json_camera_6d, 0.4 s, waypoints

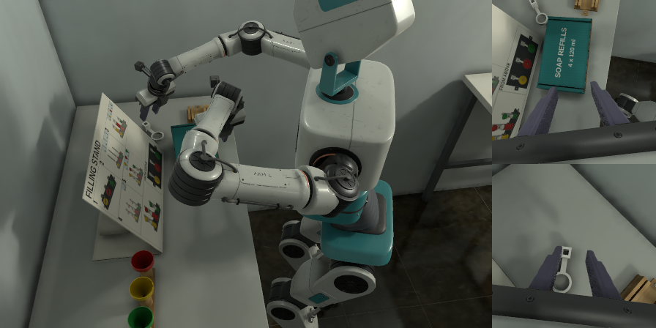R -346 -181 1537, -35 39 85, 68 -52 52, 44. L -97 -68 1257, -20 35 91, 89 -32 32, 60. Base. Camera 1041, 0 -70 -71
{"right": {"position": [-0.346, -0.181, 1.537], "rotation": [-0.645, -0.759, 0.082, 0.680, -0.522, 0.515], "gripper": 0.044}, "left": {"position": [-0.097, -0.068, 1.257], "rotation": [-0.402, -0.881, 0.249, 0.893, -0.317, 0.318], "gripper": 0.060}, "base": [0.000, 0.000, 0.000]}

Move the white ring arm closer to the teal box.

{"right": {"position": [-0.291, -0.234, 1.505], "rotation": [-0.646, -0.758, 0.086, 0.681, -0.522, 0.513], "gripper": 0.060}, "left": {"position": [-0.097, -0.068, 1.257], "rotation": [-0.401, -0.881, 0.249, 0.893, -0.317, 0.319], "gripper": 0.060}, "base": [0.000, 0.000, 0.000]}
